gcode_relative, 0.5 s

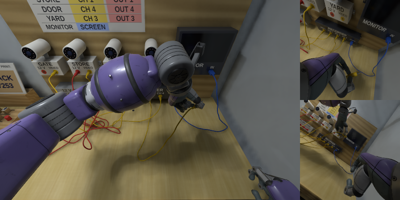R 284 -299 81, 57 5 -82, 82 7 57, 12, tips 17 28 107, 17 67 108, 6 43 74, -10 40 66. L 469 -156 210, -14 -74 -65, -67 -41 62, 1, tips 18 -35 106, 19 -56 108, 6 -45 62, -10 -43 56. Base. Head 0 43. Camera 177 0 516, 74 0 -68, 0 -100 0

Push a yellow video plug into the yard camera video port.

T2 G91 G1 X82.8 Y71.4 Z14.7 A-8.6 B16.5 C23.8 S0.0
T2 M100 (thumb) 0.6 -4.8 -2.7
T2 M100 (index) 1.3 4.2 -2.7
